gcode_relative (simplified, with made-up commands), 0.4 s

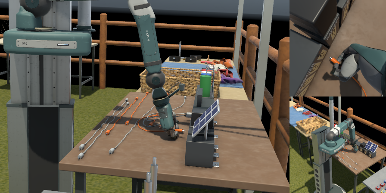R 92 547 20, -50 53 -69, 71 -20 -67, 0, tips 19 36 106, 19 56 107, 7 45 63. Base. Camera 1663 210 498, -97 12 -21, 12 99 4

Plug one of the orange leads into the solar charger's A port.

G91 G1 X0.9 Y2.0 Z-0.7 A0.0 B0.0 C0.0 S0.1
